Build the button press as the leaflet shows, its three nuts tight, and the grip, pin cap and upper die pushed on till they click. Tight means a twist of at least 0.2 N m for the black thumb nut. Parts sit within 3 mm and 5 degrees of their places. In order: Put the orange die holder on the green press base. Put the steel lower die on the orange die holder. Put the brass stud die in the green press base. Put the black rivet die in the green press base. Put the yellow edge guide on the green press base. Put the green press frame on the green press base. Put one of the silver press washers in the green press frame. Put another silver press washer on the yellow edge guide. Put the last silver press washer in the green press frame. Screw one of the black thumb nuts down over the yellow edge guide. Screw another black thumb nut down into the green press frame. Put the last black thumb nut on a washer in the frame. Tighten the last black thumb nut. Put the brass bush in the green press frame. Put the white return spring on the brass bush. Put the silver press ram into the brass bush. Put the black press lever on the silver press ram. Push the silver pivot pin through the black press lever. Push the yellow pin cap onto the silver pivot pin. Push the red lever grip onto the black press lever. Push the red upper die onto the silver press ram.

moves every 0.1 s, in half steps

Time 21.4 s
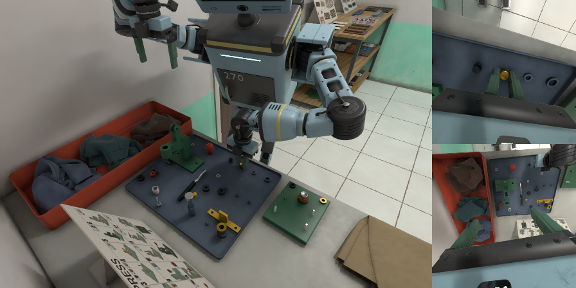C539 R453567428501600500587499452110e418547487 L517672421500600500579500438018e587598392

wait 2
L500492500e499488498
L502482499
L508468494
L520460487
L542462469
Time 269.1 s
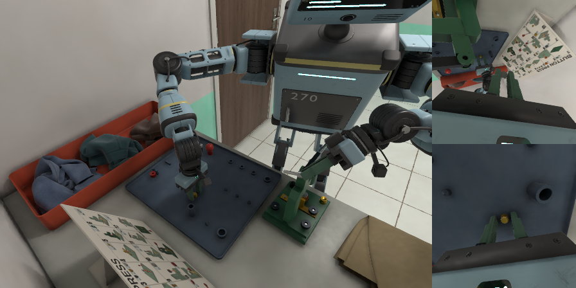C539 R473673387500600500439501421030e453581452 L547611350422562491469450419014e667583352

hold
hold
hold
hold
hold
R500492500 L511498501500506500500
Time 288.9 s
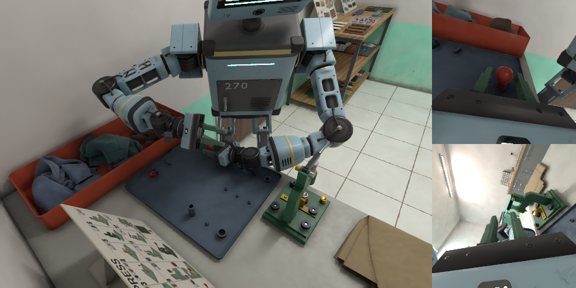C539 R501610389592500460480587455028e391604459 L483666445423521560561500579047e599632421

L500500500500500500460
L497500500500500500466
hold
L500500500
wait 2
L500492500
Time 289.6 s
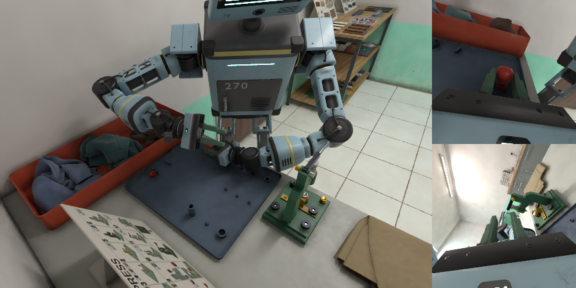C539 R501610389592500460480587455028e391604459 L483666445423521560561500579032e599632421

L503482500
L513468500496502501500
L526458500491506502500
L550454498480510503500e544446475
L574454500471516505500e562436476
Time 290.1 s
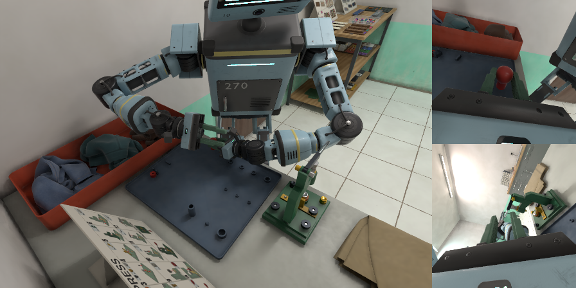C539 R501610389592500460480587455028e391604459 L489657445425526561564508576032e605624416

L590456500467520506500e572434484
L597458499464520506500e576432493
L596458498464520506500e578434502
L593458495464522506500e574438510
L592456483462522507500e572440517
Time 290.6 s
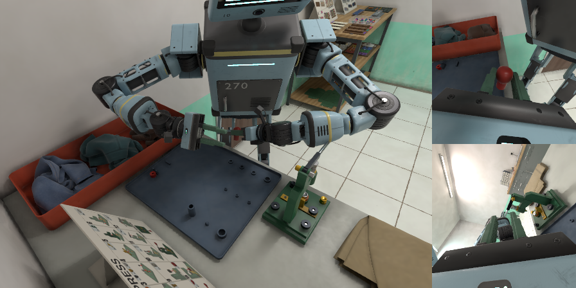C539 R501610389592500460480587455028e391604459 L514645444434543562575535556032e626606416

L591456473462522507500e570440524
L588456466461524506500
L584454458459524507500
L583456457459522507500
L582454455461522506500
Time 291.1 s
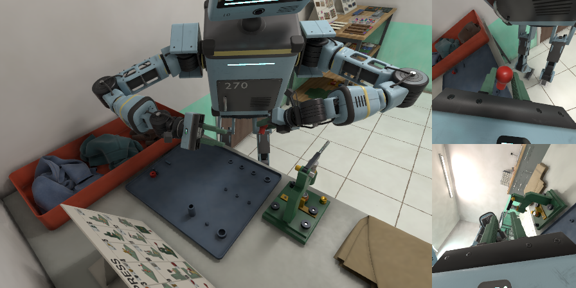C539 R501610389592500460480587455028e391604459 L539633435443562554580555522032e645591424

L582454455461522506500
L579454452461522508500e549462545
L576454444461522508500
L571454438461522506500
L563454429463520504500
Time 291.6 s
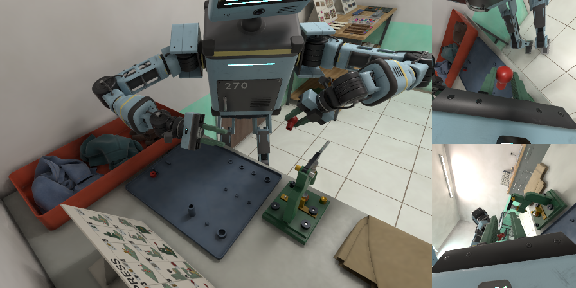C539 R501610389592500460480587455028e391604459 L560620421448576539577561484032e656582436

L560454421464520506500
L558454418462522507500
L556456419462520507500
L549466430468516505500e503484508
L539480446474512503500
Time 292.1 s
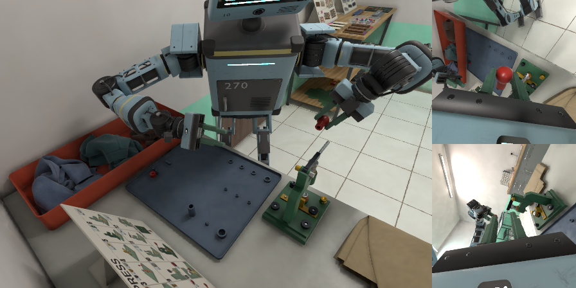C539 R501610389592500460480587455028e391603460 L576608400449583521568554450032e659579440

L524496466483508501500
L510506484493504501500
L502504493
hold
hold
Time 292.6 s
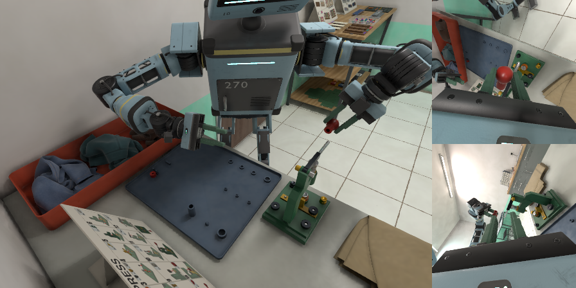C539 R501610389592500460480587455028e391603460 L579608395449585516566550444032e659579440

L505506506
L514512514
L524522524
L532530531500502500500
L531538529
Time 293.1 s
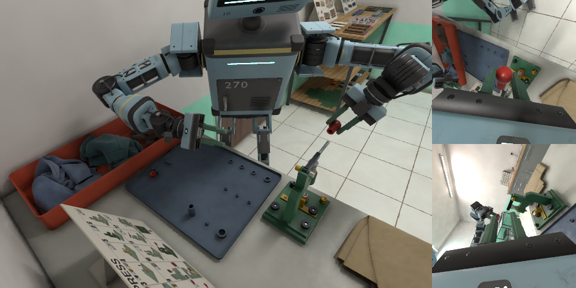C539 R501610389592500460480587455028e391603460 L585614401449585516565550443032e664581447

L523542523
L513542513
L505538503502500499500
L500530500
L500520500
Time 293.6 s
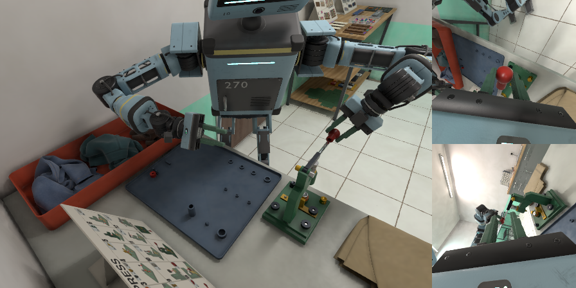C539 R501610389592500460480587455028e391603460 L587624403450585517565550443032e666584451

L500510500
hold
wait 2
L499498498
L498498497
L496498495
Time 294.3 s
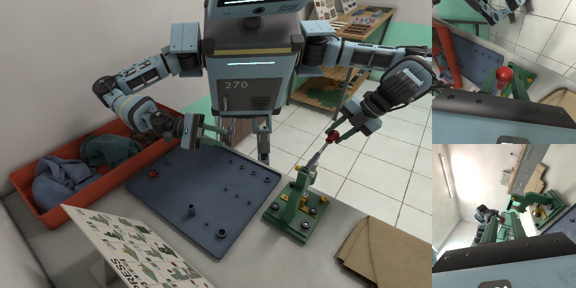C539 R501610389592500460480587455028e391603460 L587625403450585517565550443032e666584451

L494498492
L493500491
L494500492
L494500492
L494500492
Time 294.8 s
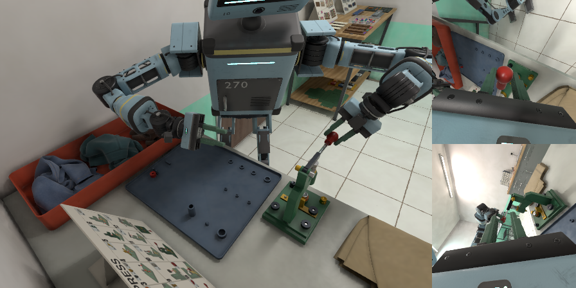C539 R501610389592500460480587455028e391603460 L585624400450585517565550443032e665584449

L494500492
L494500492
L494500492
L494500492
L494500492
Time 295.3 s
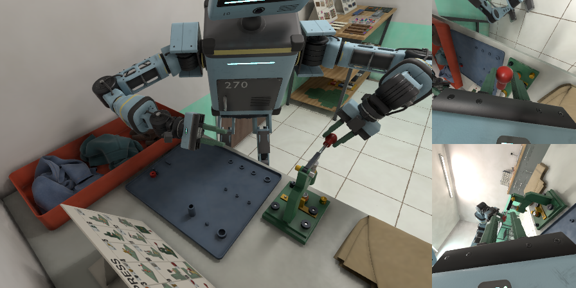C539 R501610389592500460480587455028e391603460 L584625398450585517565550443032e663585446

L494500492
L500500500
hold
hold
hold
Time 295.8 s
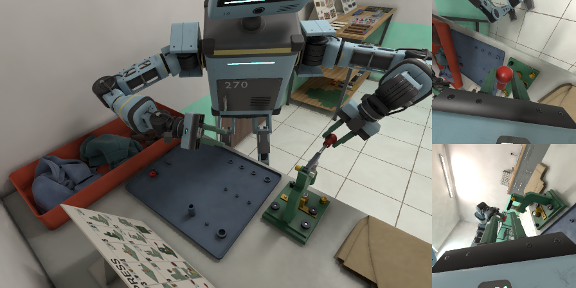C539 R501610389592500460480587455028e391603460 L583625398450585517565550443032e663585446

hold
hold
L500500500500500500515
hold
hold
hold
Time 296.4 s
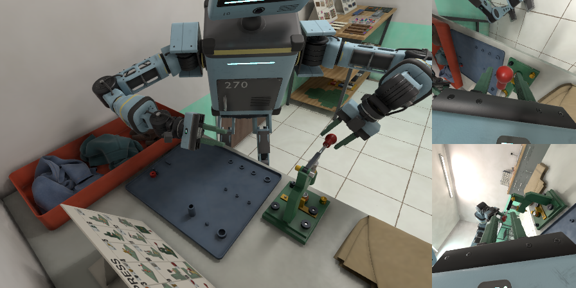C539 R501610389592500460480587455028e391603460 L583625398450585517565550443047e663585446

R500500500500500500510
R492506503495496504500 L504494499
R481514508490490510500 L509486498
R466528515484482518500 L513472497
R451542519476474524500 L516460495
